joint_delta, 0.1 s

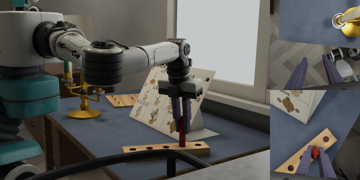R joints 106 120 -104 121 -97 83 2, 268 -533 88, 20 0 -98, -2 -100 0, 19. L joints 106 71 -85 124 -74 104 -134, 347 302 218, 0 0 -100, -15 -99 0, 44. Torso joints 262. Base. Camera -581 -980 401, 78 59 -19, 60 -80 0

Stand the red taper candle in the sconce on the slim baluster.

R499496539502521533502481 B500500500
